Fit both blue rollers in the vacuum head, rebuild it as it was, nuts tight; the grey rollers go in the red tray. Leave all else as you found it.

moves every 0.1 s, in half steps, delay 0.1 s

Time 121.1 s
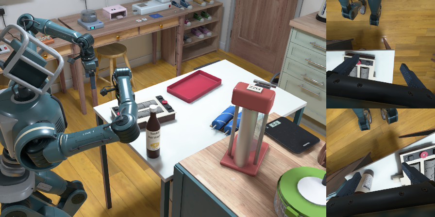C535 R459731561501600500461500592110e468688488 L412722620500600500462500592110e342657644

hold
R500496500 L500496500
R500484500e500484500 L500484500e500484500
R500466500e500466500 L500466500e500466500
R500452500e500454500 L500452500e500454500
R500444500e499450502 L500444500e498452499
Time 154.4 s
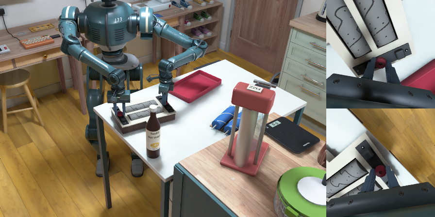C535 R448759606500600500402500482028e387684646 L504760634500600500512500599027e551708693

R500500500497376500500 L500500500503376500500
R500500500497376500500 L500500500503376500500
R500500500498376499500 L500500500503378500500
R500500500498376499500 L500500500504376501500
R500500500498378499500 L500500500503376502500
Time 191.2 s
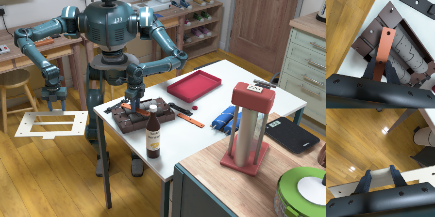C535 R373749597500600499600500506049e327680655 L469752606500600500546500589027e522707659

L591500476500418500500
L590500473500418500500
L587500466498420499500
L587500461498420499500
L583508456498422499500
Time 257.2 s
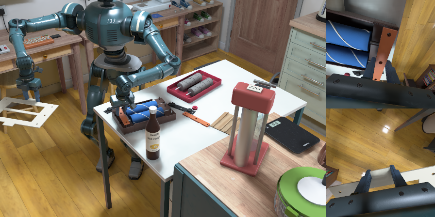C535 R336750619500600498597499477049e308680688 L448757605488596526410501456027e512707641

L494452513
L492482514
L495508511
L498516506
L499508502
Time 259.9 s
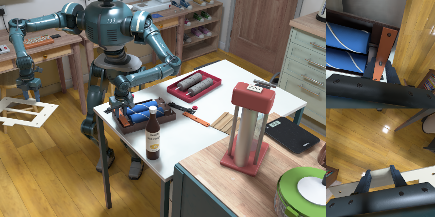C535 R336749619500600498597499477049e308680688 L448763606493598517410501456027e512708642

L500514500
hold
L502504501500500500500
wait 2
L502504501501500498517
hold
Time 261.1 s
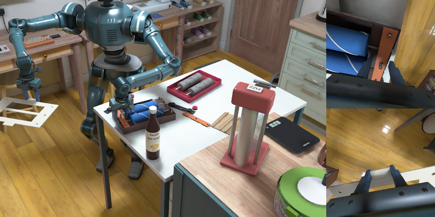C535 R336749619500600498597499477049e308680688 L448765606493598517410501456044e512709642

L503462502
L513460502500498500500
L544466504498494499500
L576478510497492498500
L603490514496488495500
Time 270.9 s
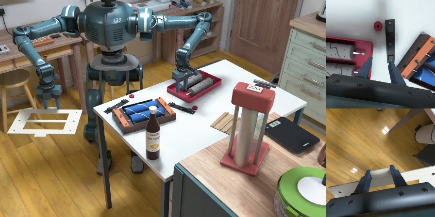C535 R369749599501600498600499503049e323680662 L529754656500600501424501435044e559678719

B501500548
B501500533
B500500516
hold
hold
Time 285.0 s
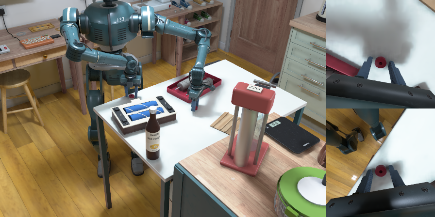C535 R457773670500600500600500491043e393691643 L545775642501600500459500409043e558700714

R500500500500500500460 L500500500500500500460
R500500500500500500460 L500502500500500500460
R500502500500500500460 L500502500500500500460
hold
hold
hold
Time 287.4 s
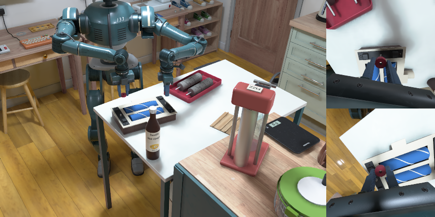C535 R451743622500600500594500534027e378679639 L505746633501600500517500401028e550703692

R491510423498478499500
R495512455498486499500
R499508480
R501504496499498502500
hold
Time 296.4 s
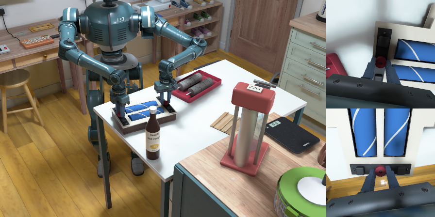C535 R449758605500600499554500416028e384688640 L504760633501600500403501476027e550705693

R500502500500624500500 L498500499500624500500
R500500500500622500500 L497500498500622500500
R500500500500622500500 L497500498500624500500
R501500498500622500500 L497500498500624500500
R501500498500622500500 L497500498500622500500
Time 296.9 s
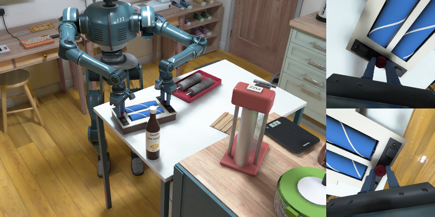C535 R449758605500600500448499415028e384687640 L505760633501600500437501577027e550703693

R501500498500624500500 L496500499500624500500
R500500500500624500500 L496500499500624500500
R500500500500622500500e503488500 L496500499500622500500e501488496
R502500501500622500500 L497500500500622500500
R502500501500622500500 L497500500500622500500
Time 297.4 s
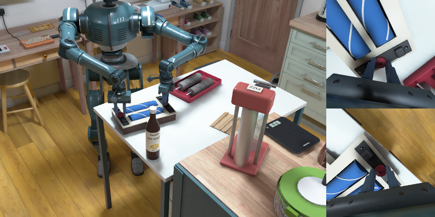C535 R449758605500600500400500509028e385686640 L505760633501600500541500591027e551701693

R500500500500622500500 L497500500501622498500
R500500500500620500500 L497500500501622498500
R500500500500604500500 L497500500501606498500
R500500500500584500500 L497500500501584498500
R500500500500550500500 L499500502500548500500
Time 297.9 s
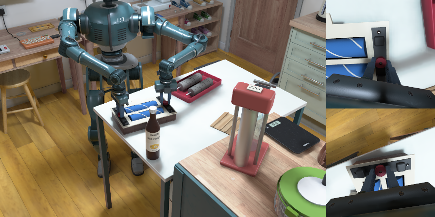C535 R449758605500600500459500591028e385684640 L504760633500600500600500508027e551699692

L499500502500518500500
hold
hold
R500500500500500500511 L499500502498498499512
hold
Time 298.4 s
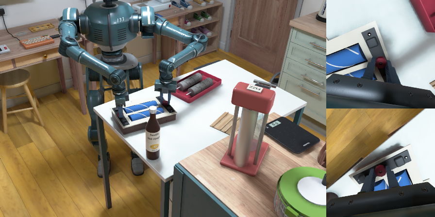C535 R449758605500600500480500598028e385684640 L504760633500600500599500486027e551699692

hold
hold
R500500500500494500500 L500502500500496500500
R500500500500468500500 L500500500500468500500
R500500500500436500500 L500500500500436500500
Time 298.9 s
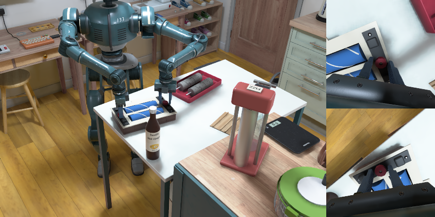C535 R449758605500600500479500598039e385684640 L504760633501600499599499488039e551699692

R500500500500408500500 L500500500502406501500
R500500500500388500500 L500500500502388501500e498502499
R500502500500378500500 L500500500500378500500
R500500500498378499500 L500500500500378500500
R500500500498376499500 L500500500500376500500
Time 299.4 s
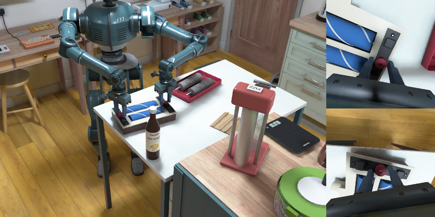C535 R449758605500600500413500550039e385685640 L504760633501600500576499565039e551700692

R500500500500376500500 L501500498500376500500
R500500500500378500500 L500500500500378500500
R500500500500378500500 L500500500500378500500
R500500500500376500500 L500500500500376500500e500502500
R500500500500376500500 L500500500499376502500
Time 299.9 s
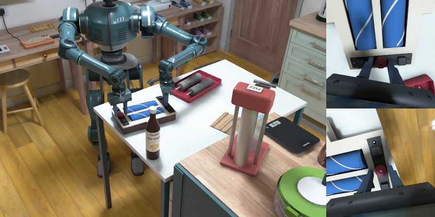C535 R449758605500600500417500445039e384687640 L504760633501600500475500597039e550702693

R502500501500376500500 L500500500499378502500
R500500500500376500500 L500500500500378500500
R500502500500378500500 L500500500500378500500
R500502500500376500500 L500500500500376500500
R500500500500378500500 L500500500500376500500
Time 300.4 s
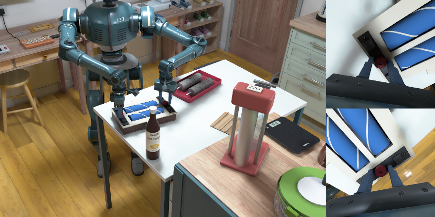C535 R449758605500600500513500401039e384688640 L504760633501600500402501520039e550704693

R500498500500376500500 L498500499500376500500
R500500500500378500500 L500502500500378500500
R500500500500378500500 L500500500500378500500
R500500500500376500500 L500500500500378500500
R500500500500380500500 L500500500500382500500e499504502
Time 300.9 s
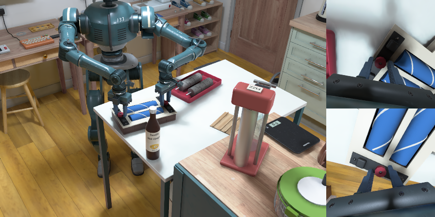C535 R449758605500600499595500469039e384689640 L504760633501600500439501420039e549707693

R500500500500396500500 L500500500500396500500
R500500500500418500461 L500500500500416500461
R500500500500452500500 L500500500500450500500
R500500500500482500500
hold
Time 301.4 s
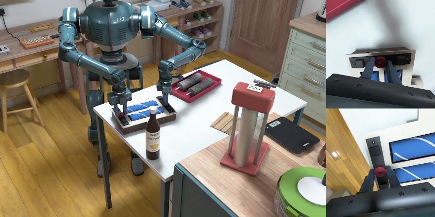C535 R449758605500600499588500548029e384690640 L504760633501600500517500401029e549708693

R502500501500506500500 L500500500499506502500
R502500501501532498500 L500500500499532502500
R502500501501564498500 L500500500500564500500
R500500500500594500500 L500500500500594500500
R500500500501614498500e504492498 L500500500500612500500
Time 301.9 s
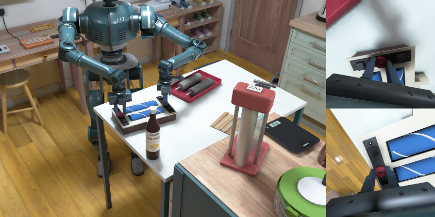C535 R449758605500600499596500529028e384690640 L504760633501600500495500400028e549708694

R502500501501620498500 L500500500500618500500
R502500501500622500500 L500500500500622500500
R500500500500622500500 L498500499500624500500
R500500500500622500500 L498500499500622500500e502488497
R500500500500622500500 L498500499500622500500
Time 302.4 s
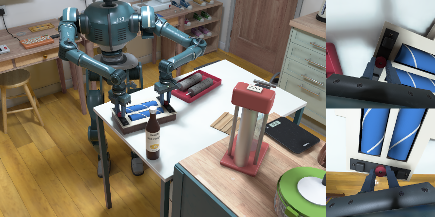C535 R449758605500600500571500430028e384688640 L504760633501600500410501456028e550706693

R500500500500624500500 L498500499500624500500
R500500500500622500500 L498500499500622500500
R500500500500624500500 L498500499500624500500
R500500500500622500500 L498500499498622499500
R500500500500624500500 L498500499498624499500e502486497
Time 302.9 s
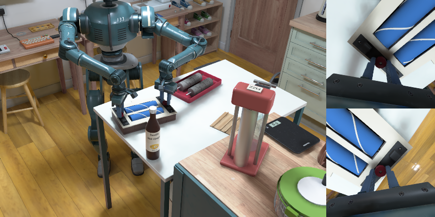C535 R449758605500600500468500405028e384688640 L505760633501600500421500561028e550703693

R500500500500622500500 L498500499498622499500
R500500500500624500500 L498500499498624499500
R502500501500622500500e502488501 L498500499498624499500
R502500501500622500500 L497500500498622499500
R502500501500624500500 L497500500498624499500
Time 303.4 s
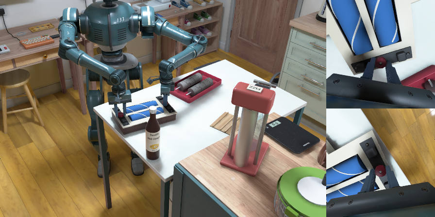C535 R449759605500600500401500486028e385686640 L505760633501600500520499598028e551701692

R502500501500622500500 L497500500500622500500
R502500501500622500500 L497500500499622502500
R502500501500618500500 L497500500499618502500
R502500501500604500500 L497500500499606502500
R502500501500584500500 L497500500499584502500
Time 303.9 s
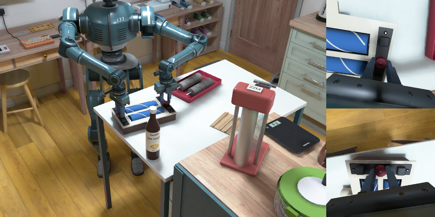C535 R449759605500600499444501583028e385684640 L505760633501600500596499527028e551700692

R502500501500548500500 L497500500499548502500
R502500501500518500500 L497500500499518502500
hold
hold
R502500501500498500511 L497500500499500502511
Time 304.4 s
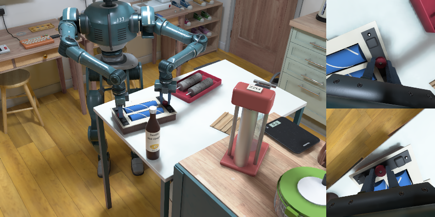C535 R449759605500600499481501598028e385684640 L504760633501600500599499486028e551699692

hold
L500500500500498500500
hold
R498500499500496500500 L500500500500494500500
R498500499500470500500 L500500500500472500500
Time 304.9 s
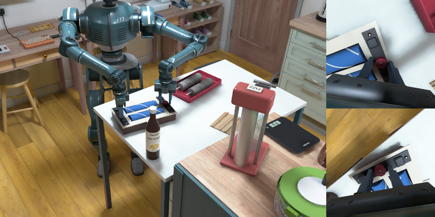C535 R449759605500600499480501598039e385684640 L504760633501600500599499487039e551699692

R500500500500438500500 L500500500500446500500e502496501
R500500500500408500500 L500500500500420500500
R498500499500390500500 L500500500500404500500
R498500499500382500500 L500500500500396500500
R500500500500378500500 L500500500499392502500
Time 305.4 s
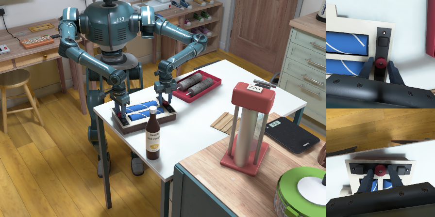C535 R449759605500600500427501569039e385685640 L504760633501600500592499539039e551699692

R500500500500380500500 L500500500499394502500
R500500500500378500500 L500500500500394500500
R500500500500378500500 L500500500500394500500
R500500500498378499500 L500500500500394500500
R500500500498378499500 L500500500500394500500
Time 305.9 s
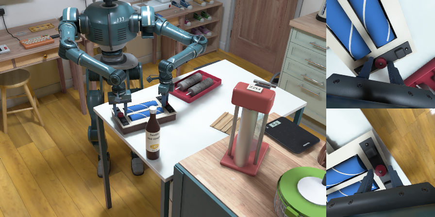C535 R449759605500600500406500466039e384687640 L504760633501600500520500598039e550701692

R502500501500378500500 L500500500500392500500
R502500501500378500500 L500500500500392500500e500500500
R500500500500380500500 L500500500500394500500
R500502500500380500500 L500500500500394500500
R500502500500380500500 L500500500499394502500
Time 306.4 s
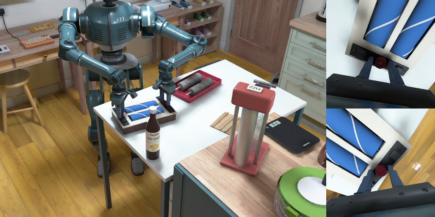C535 R449758605500600500487500401039e384688640 L504760633501600500430501572039e550702693

R500500500500378500500 L500500500499394502500
R500498500500378500500 L500500500500394500500
R500500500500380500500 L500500500500394500500
R500500500500378500500 L500500500500392500500
R500500500500380500500 L500500500500394500500
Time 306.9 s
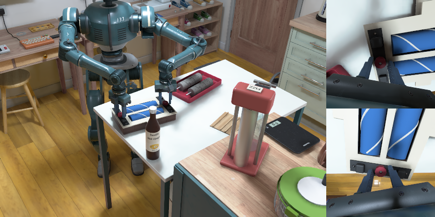C535 R449759605500600500582500443039e384689640 L504760633501600500401501483039e550705693

R500500500500382500500 L500500500500396500500
R500500500500396500500 L500502500500410500500
R500500500500416500492 L500500500500428500492
R500500500500452500500 L500500500500458500500
R500502500500482500500 L500500500500484500492
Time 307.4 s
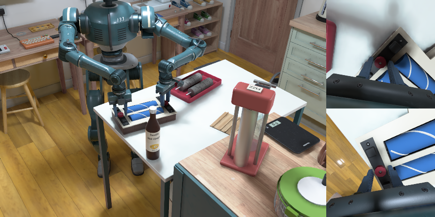C535 R449758605500600500594500535037e384690640 L504760633501600500447500415036e549707693

R500500500500498500492 L500500500500498500492
hold
R502500501500500500492 L498500499500500500492
hold
R502500501500500500492 L498500499500500500492
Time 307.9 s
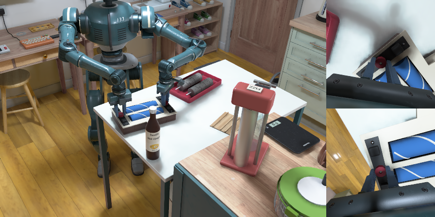C535 R449759605500600499590500543027e384690640 L504760633501600500453501412027e549707693

R502500501500506500500 L498500499500506500500
R502500501500532500500 L498500499500532500500
R502500501500562500500e506492499 L498500499500564500500
R502500501500592500500 L498500499500594500500e504486498
R502500501500612500500 L498500499500612500500
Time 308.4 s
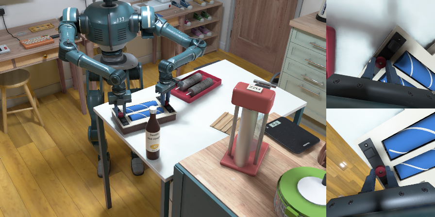C535 R449759605500600499599500513027e384689640 L504761633501600500429501430027e549707693

R500500500500620500500 L498500499500622500500
R500500500500622500500 L498500499500624500500
R500500500500622500500 L498500499500624500500
R500500500500622500500 L498500499500624500500
R500500500500622500500 L498500499500624500500
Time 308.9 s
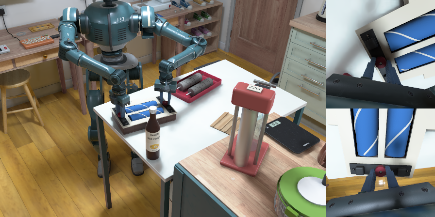C535 R449759605500600500558500419027e384688640 L504761633501600500405501530027e550704693

R500500500500622500500 L498500499500622500500
R500500500500622500500 L498500499500624500500
R500500500500622500500 L498500499498624499500e501488496
R500500500500622500500 L498500499498624499500
R500500500500622500500 L498500499498624499500
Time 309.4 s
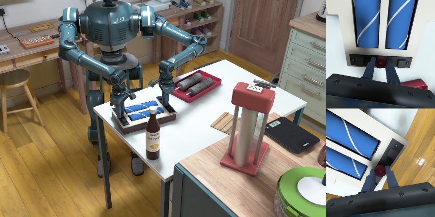C535 R449759605500600500453500412027e384688640 L505761633501600500484500599027e550702693

R500500500500620500500 L498500499498622499500
R502500501500622500500 L498500499500624500500
R502500501500622500500e504486501 L497500500500624500500
R502500501500620500500 L497500500500620500500
R502500501500602500500 L497500500500604500500e503488500
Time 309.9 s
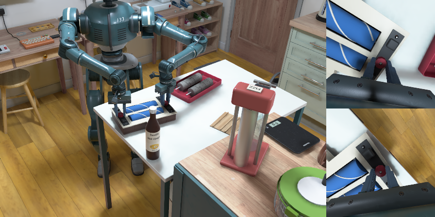C535 R449759605500600500400500501027e385686640 L504761633501600500580499559027e551701692

R502500501500582500500 L497500500500584500500
R502500501500566500500 L497500500500568500500
R502500501500556500500 L497500500500556500500
R503500500500548500500 L497500500500548500500
R501500498500538500500 L497500500500540500500
